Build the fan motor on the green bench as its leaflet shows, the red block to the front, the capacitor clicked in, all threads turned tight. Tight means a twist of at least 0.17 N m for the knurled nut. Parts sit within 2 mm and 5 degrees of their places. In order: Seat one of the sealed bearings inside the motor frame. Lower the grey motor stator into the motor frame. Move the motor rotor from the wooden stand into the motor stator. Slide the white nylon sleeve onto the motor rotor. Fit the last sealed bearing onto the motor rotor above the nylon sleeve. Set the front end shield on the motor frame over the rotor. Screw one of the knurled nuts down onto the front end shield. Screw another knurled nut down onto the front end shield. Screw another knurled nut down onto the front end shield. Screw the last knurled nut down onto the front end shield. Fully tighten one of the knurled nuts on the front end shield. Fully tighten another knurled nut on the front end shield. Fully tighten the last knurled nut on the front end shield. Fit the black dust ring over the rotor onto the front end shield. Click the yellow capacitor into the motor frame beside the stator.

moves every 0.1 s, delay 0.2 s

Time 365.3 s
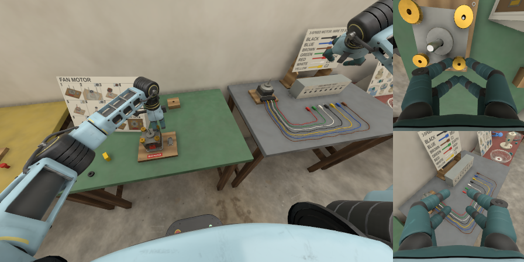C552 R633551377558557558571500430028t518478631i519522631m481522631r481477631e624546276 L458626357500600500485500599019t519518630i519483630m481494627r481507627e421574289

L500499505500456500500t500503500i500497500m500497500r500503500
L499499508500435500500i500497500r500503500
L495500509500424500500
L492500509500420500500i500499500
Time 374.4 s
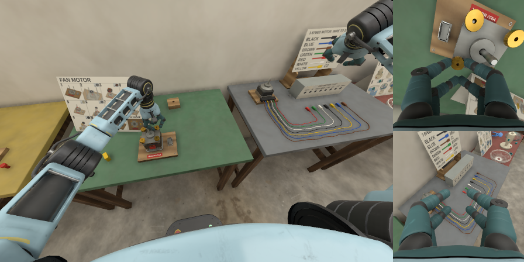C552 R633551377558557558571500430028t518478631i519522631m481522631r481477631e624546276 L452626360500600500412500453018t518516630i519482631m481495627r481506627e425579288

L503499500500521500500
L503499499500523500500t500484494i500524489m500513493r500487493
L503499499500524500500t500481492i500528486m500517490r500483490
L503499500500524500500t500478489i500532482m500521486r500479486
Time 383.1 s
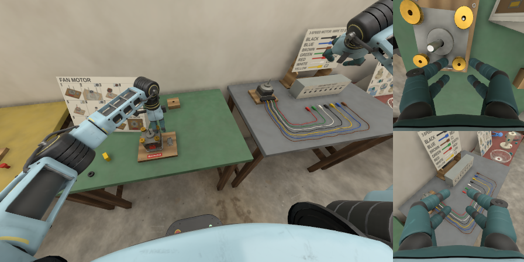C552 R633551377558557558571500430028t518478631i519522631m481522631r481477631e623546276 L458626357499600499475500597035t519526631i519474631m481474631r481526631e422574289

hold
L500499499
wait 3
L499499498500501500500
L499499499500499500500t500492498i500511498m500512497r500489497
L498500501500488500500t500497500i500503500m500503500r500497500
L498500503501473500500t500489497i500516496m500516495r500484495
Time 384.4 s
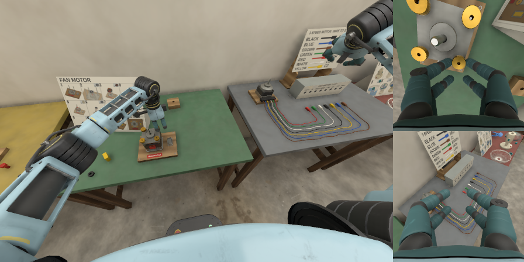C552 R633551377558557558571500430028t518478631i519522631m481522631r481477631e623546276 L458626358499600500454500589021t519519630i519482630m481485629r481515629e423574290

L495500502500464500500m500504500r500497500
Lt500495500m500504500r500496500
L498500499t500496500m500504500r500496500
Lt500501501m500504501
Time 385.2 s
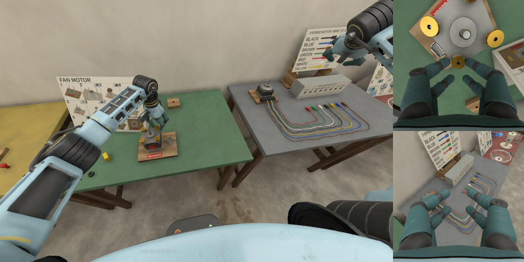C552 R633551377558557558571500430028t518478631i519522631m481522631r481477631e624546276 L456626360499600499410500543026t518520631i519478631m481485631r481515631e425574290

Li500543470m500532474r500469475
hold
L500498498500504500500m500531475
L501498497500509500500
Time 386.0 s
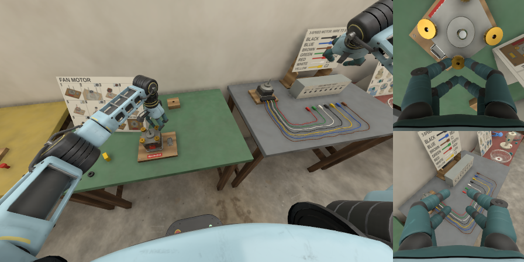C552 R633551376558557558571500430028t518478631i519522631m481522631r481477631e624546276 L456626360499600499414500552018t519516630i519482630m481495627r481505626e425574290

L502499498500510500500
L502498498500509500500
L502498498501508500500
L501498498501508500500
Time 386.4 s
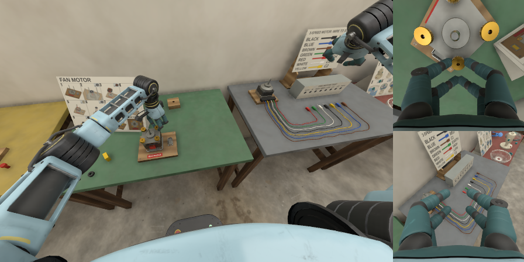C552 R633551377558557558571500430028t518478631i519522631m481522631r481477631e624546276 L457626360499600499423500563017t519516630i519483630m481495627r481505626e425574290

L501498498500508500500
L501498498500508500500
L502498498500508500500
L502498498500508500500
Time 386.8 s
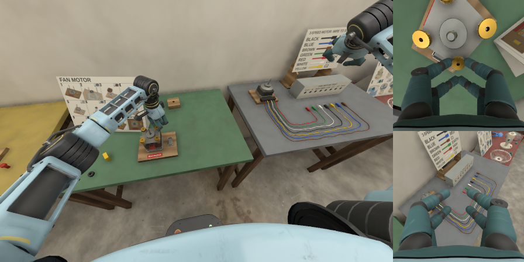C552 R633551377558557558571500430028t518478631i519522631m481522631r481477631e624546276 L457626359499600500428500569017t519516630i519483630m481495627r481505626e424574290

L501498498500508500500
L501498497500509500500
L501498496500513500500
L502499496500517500500
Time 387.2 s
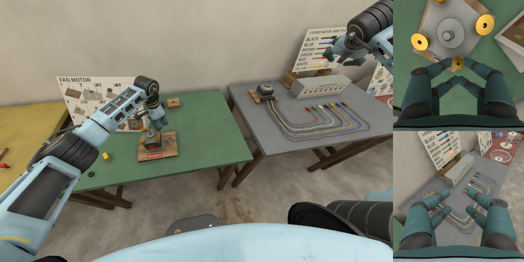C552 R633551377558557558571500430028t518478631i519522631m481522631r481477631e624546276 L457626359499600499434500575017t519516630i519482630m481495627r481505626e424573290

L502499495500521500500
L502498495500522500500
L501498495500518500500
L501498496500514500500t499470483i501543469
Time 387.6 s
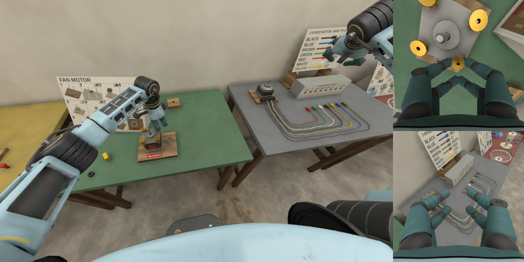C552 R633551376558557558571500430028t518478631i519522631m481522631r481477631e624546276 L458626358499600499448500586017t520516630i519483630m481495627r481505626e424573290

L501499496500511500500
L501499496500509500500
L501499496500509500500
L501498496500509500500i501543469
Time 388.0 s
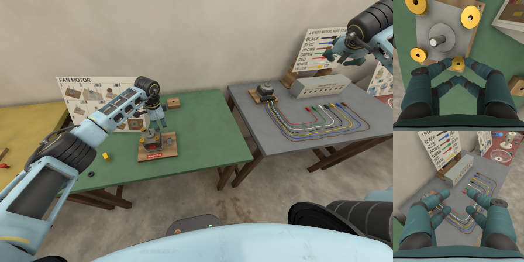C552 R633551376558557558571500430028t518478631i519522631m481522631r481477631e624546276 L458626358499600499462500592017t520516630i519483630m481495627r481505626e423573289

L500498497500508500500i501543469
L500499497500508500500i502543469
L500499497500508500500i502543469
L500499496500508500500i502543469
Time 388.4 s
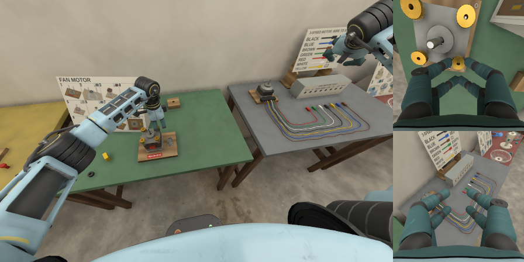C552 R633551376558557558571500430028t518478631i519522631m481522631r481477631e624546275 L458626357499600499469500595017t520516630i519483630m481495627r481505626e423573289

L499499498500500500500i502543469
Li502543469
L501499499i502542469
Lt499470483i502542469
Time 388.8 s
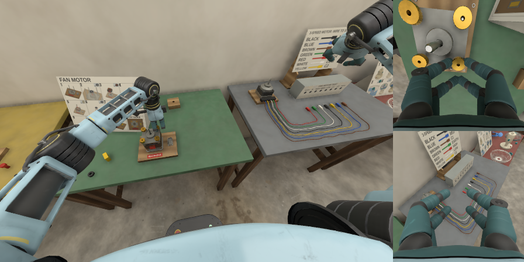C552 R633551376558557558571500430028t518478631i519522631m481522631r481477631e624546276 L458626357499600499473500596017t519516630i519483630m481495627r481505626e423573289

Li502543469
Li502543469
L502499498500504500500i502543469
L502499497500510500500i502543469
L502499496500515500500i502543469
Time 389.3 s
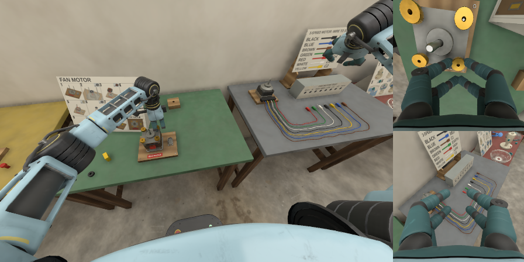C552 R633551377558557558571500430028t518478631i519522631m481522631r481477631e624546276 L458626357499600499473501596017t519516630i519483630m481495627r481505626e423573290

L502499496500517500500i502542469
L502499496500515499500i502542469
Li502542469
Li502542469
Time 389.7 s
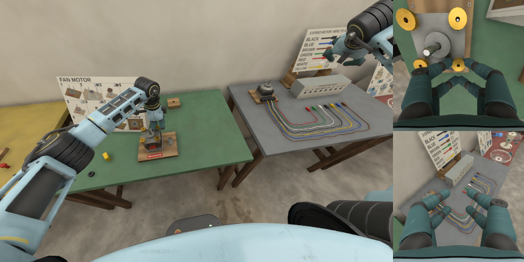C552 R633551377558557558571500430028t518478631i519522631m481522631r481477631e624546276 L458626357499600499486501599016t519516630i519483630m481495627r481505626e422573289

Li502542469
Li503542469
Li503542469
Li503542469
Li503542469
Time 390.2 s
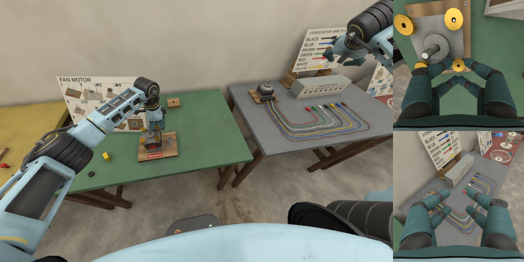C552 R633551377558557558571500430028t518478631i519522631m481522631r481477631e624546276 L458626356499600499492501600016t520516630i519483630m481495627r481505626e422572289

L500499498500500500500i503542469
Li503542469
Li503542469
Li503542469
Li503541470
Li503541470
Lt499473486i500538474m500528478r500472478
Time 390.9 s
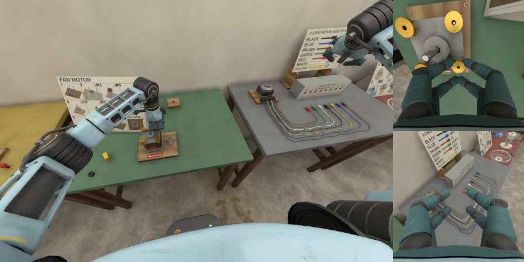C552 R633551376558557558571500430028t518478631i519522631m481522631r481477631e624546276 L457626356499600499492501600014t519515630i519485630m481495627r481505626e421572289

Lt500487495i500519491m500513492r500487492
Lt500501500i500499500m500497500r500503500
Lt500503500i500497500m500495500r500505500
Lt500504500i500496500m500493500r500507500
Lt500508500i500492500m500485502r500515502
Lt500509500i500490500m500485503r500516503
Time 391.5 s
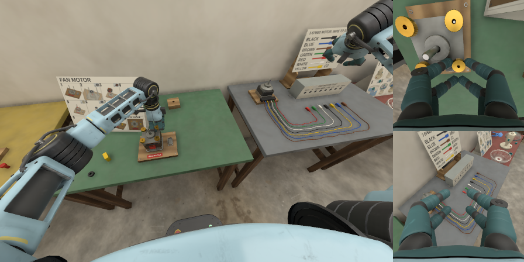C552 R633551376558557558571500430028t518478631i519522631m481522631r481477631e624546276 L457626356499600499492501600021t519518630i519482630m481492627r481508627e421572289

L499500499t500508501i500494501m500487504r500514504
Lt500502501i500498501m500492503
Lt500499501
hold
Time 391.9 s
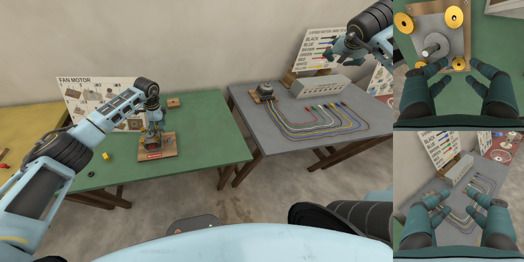C552 R633551377558557558571500430028t518478631i519522631m481522631r481477631e623546276 L457626356499600499492501600038t519528631i519474630m481477630r481523630e421572289

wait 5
L498500498501501500500
hold
hold
hold
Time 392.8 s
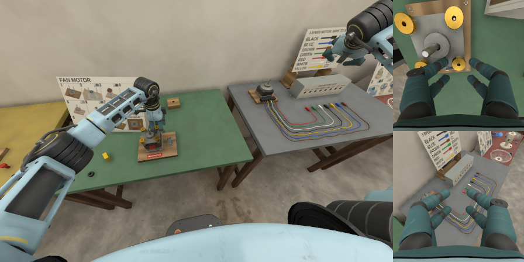C552 R633551377558557558571500430028t518478631i519522631m481522631r481477631e623546276 L457626356499600499492501600035t519526631i519475631m481474631r481526631e421573289

hold
L500499499500499500500
L502499499i500499501
hold
L502499499500501500500
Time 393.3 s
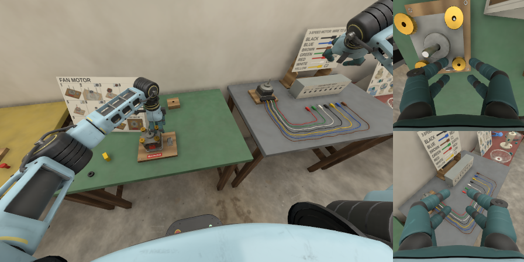C552 R632551377558557558571500430028t518478631i519522631m481522631r481477631e623546276 L457626356499600500492500600035t519526631i519475631m481474631r481526631e420573289

Li500500499
hold
hold
hold
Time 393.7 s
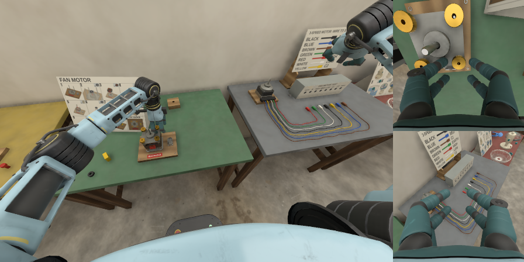C552 R633551377558557558571500430028t518478631i519522631m481522631r481477631e624546276 L458626357499600499492500600036t519526631i519474632m481474631r481526631e422572290

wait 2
Lt500497499i500504500m500505499r500496499
Lt500488496i500517495m500518494r500483495
Lt500495499i500506499m500507498r500494499
Lt500487496i500519493m500519493r500481493
Lt500504502i500495502m500492503r500507503
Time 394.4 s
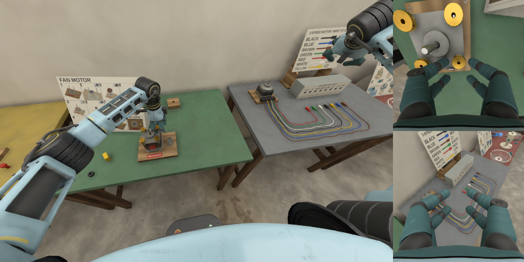C552 R633551377558557558571500430028t518478631i519522631m481522631r481477631e623546276 L458626357499600499493501600028t519522630i519478630m481479630r481522630e422572290

Lt500505502i500494502
Lt500506503i500493503
Lt500503501i500496501
Lt499500500i500499500r500502500
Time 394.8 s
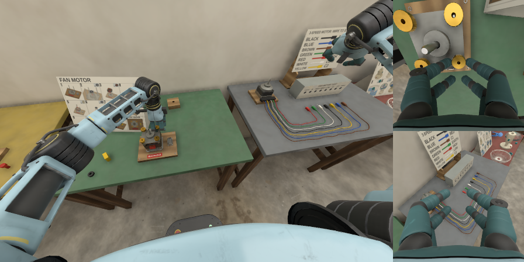C552 R633551377558557558571500430028t518478631i519522631m481522631r481477631e623546276 L458626357499600499493500600026t519521631i519480630m481484629r481517630e422572290

Lt500499499i500501500
hold
Li500501500
hold
L499498499
L499494499
L500486496500498500500
L500475492500496499500
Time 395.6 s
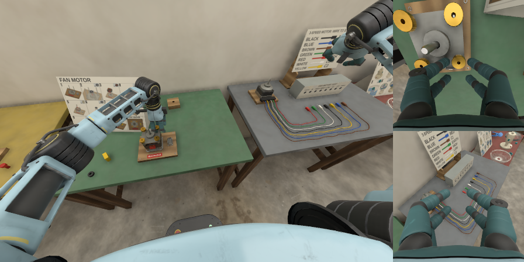C552 R633551377558557558571500430028t518478631i519522631m481522631r481477631e623546276 L458626357499600499493501600030t519523631i519477631m481477631r481522631e422572290

L501471483500491499500t500501500i500498500m500498500r500502500
L503472471501485499500
L505483462500481499500t500501500
L506497460500480499500
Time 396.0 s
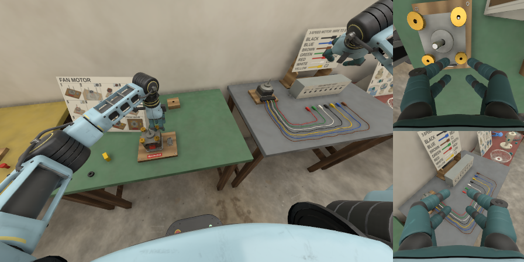C552 R633551377558557558571500430028t518478631i519522631m481522631r481477631e623546276 L459620355499600500489500599030t519523631i519477631m481477631r481523631e419571289

L505508467500483499500
L503512478
L501510488499494500500
L500506494
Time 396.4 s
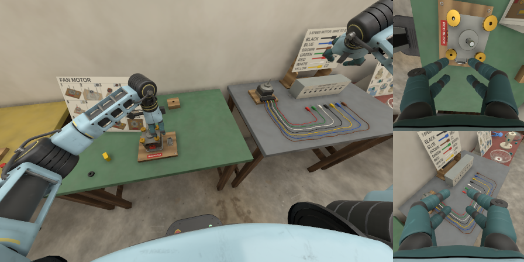C552 R633551377558557558571500430028t518478631i519522631m481522631r481477631e624546276 L461617344500600501470499595033t519524631i519475631m481476631r481524631e412574285

hold
hold
hold
hold
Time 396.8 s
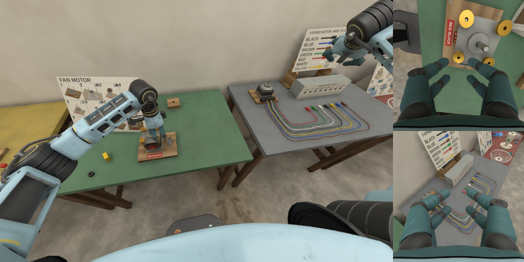C552 R633551377558557558571500430028t518478631i519522631m481522631r481477631e623546276 L461620341500600500465500594033t519524631i519475631m481475631r481524631e411575284

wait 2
L499501499
L498503499
L498506499
L498509499
L498512499
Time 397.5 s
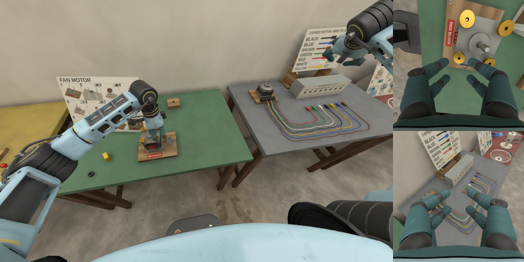C552 R633551377558557558571500430028t518478631i519522631m481522631r481477631e623546276 L461621341500600500465500594033t519524631i519475631m481475631r481524631e411576283

L499513499
L499512499
L499509498
hold
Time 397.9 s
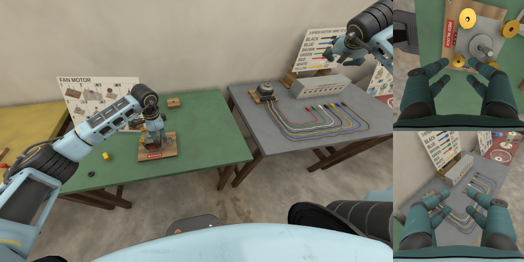C552 R633551377558557558571500430028t518478631i519522631m481522631r481477631e623546276 L461624342500600500465500594033t519524631i519475631m481475631r481524631e412577283

hold
L499501499
hold
hold
Lt500501500
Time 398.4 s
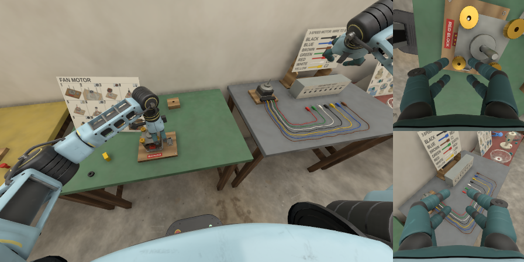C552 R633551377558557558571500430028t518478631i519522631m481522631r481477631e623546276 L461626342500600500465500594033t519524631i519475631m481475631r481524631e411578283

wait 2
Lt500498500i500505499m500504499r500496499
L499499499t500492498i500513496m500513496r500488496
Lt500482494i500528489m500527489r500473490
Lt500473487i500540477m500539477r500461478
Lt500472485i500542472m500537475r500463475
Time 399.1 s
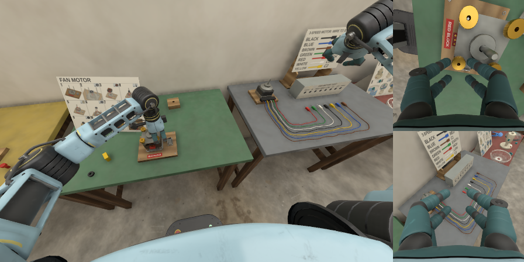C552 R633551377558557558571500430028t518478631i519522631m481522631r481477631e623546276 L461626342500600500465500594022t519520630i519481630m481482630r481518629e412578283

L500499499500501500500t500471485i500542471m500528480r500472480
L500498498500506500500
L500498497500511500500
L500498496501516500500i500542470r500472479
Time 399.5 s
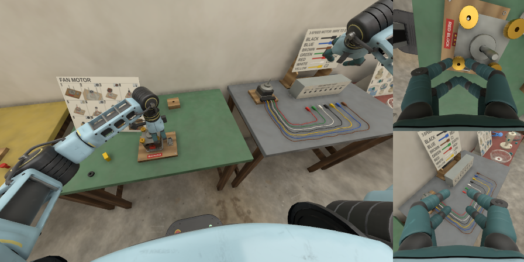C552 R633551377558557558571500430028t518478631i519522631m481522631r481477631e623546276 L461626342500600500465500594018t519517629i519483630m481495625r481505625e412578283

L501499496501520500500
L501499495501523500500
L501499495500524500500t499475488i500539475m500524483r500475483
L501498495500524500500t499472485i500542470m500528479r500472479
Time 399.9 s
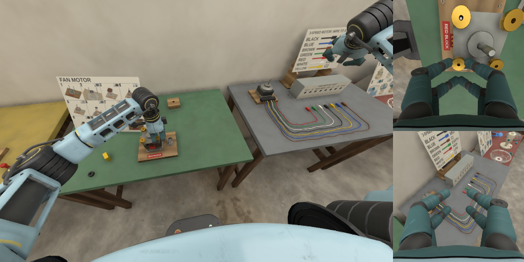C552 R633551377558557558571500430028t518478631i519522631m481522631r481477631e624546276 L461626341500600500484500599017t519517629i519483630m481495625r481505625e411577282

L500498495500524500500
L500499494500524500500
L500499494500525500500
L500498494500525500500
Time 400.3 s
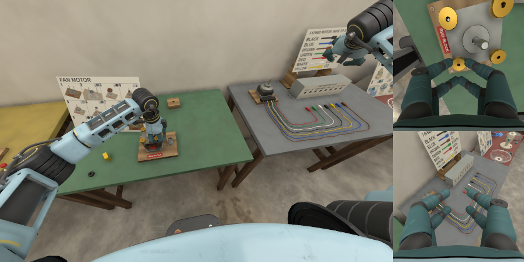C552 R633551377558557558571500430028t518478631i519522631m481522631r481477631e624546276 L461626339500600500510500600017t519517629i519484630m481496625r481505626e410576282

L500498494500525500500
L500498494500525500500
L500499494500524500500
L499499494500523500500
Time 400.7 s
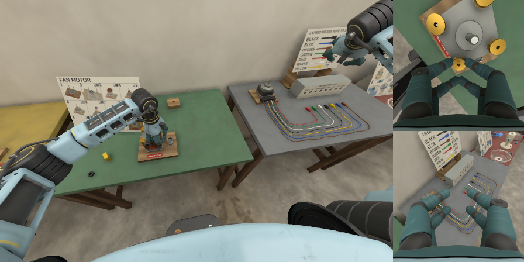C552 R633551376558557558571500430028t518478631i519522631m481522631r481477631e624546276 L461626338500600500532500595017t519517629i519484630m481496625r481505626e409575282

L499499494500520500500
L500498495
hold
hold
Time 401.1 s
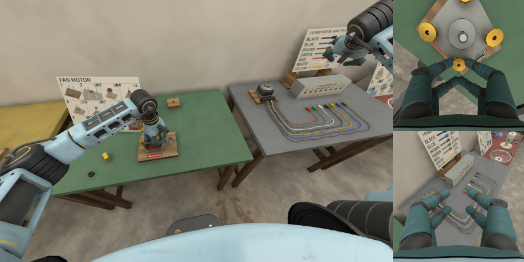C552 R633551376558557558571500430028t518478631i519522631m481522631r481477631e624546275 L460626337500600500553500585017t519517629i519484629m481496625r481505626e408575281

hold
hold
L500499498500500500500
hold
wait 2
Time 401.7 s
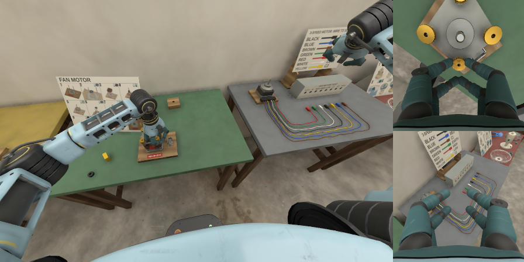C552 R633551376558557558571500430028t518478631i519522631m481522631r481477631e624546275 L460626337500600500556500583017t519517629i519484629m481496625r481505626e408574281

Lt499475488i500537477m500524483r500475483
Lt500489496i500517493m500511494r500489494
Lt500501500i500499500m500499500r500501500
Lt500503500i500497500m500496500r500504500
Lm500496500r500504500
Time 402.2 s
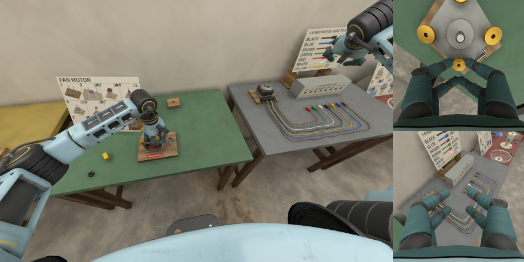C552 R633551376558557558571500430028t518478631i519522631m481522631r481477631e624546276 L460626338500600500556500583018t519518629i519484630m481495626r481506626e408574281

hold
Lm500499500r500501500
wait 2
L500499497501501500500r500499500
L501499497501499500500m500501500
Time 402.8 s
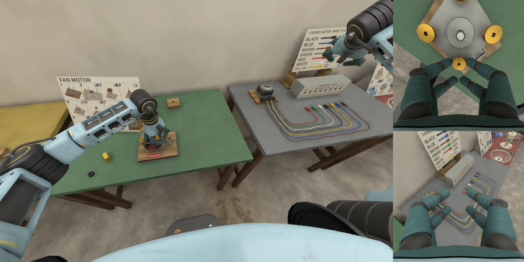C552 R633551377558557558571500430028t518478631i519522631m481522631r481477631e623546276 L460626338500600500556500583024t519521629i519481630m481491626r481510626e408574282

L502499499500484500500
L503499502500466499500
L503499505500451499500
L501500507500447500500t499503501i500502501m500495505r500505505
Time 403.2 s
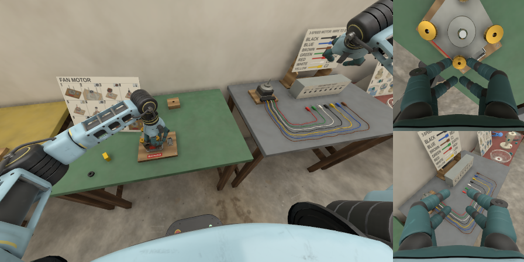C552 R633551377558557558571500430028t518478631i519522631m481522631r481477631e624546276 L461626337500600500550500587024t519521629i519481630m481492626r481509626e408574281

L500500505500459500500t499503502
hold
Li500503501
Li500504500m500499501
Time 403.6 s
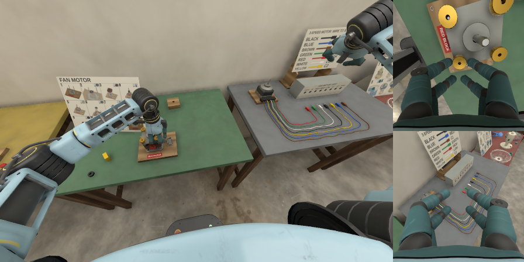C552 R633551377558557558571500430028t518478631i519522631m481522631r481477631e623546276 L461626340500600500502500600026t518523631i519482631m481488630r481513630e410576282

Lt500498500i500501500r500499500
Lt500486495i500518492m500518492r500481491
Lt500475489i500534480m500534479r500466479
Lt500469483i500543468m500540467r500460467
